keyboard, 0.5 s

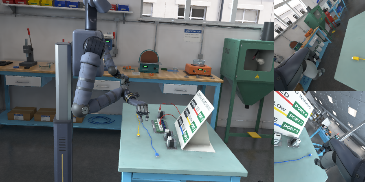R 73 526 1444, 24 88 -41, 71 -44 -55, 9, tips 15 29 125, 16 64 126, 6 44 74, -10 40 66, -21 39 60. L -64 526 2234, 15 95 27, -68 30 -67, 14, tips 15 -26 124, 15 -68 126, 6 -43 74, -10 -41 66, -22 -39 59. Base. Camera 679, 1 24 97, 100 -6 0

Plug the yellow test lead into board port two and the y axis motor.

R> s1 B -2 0 -11.9
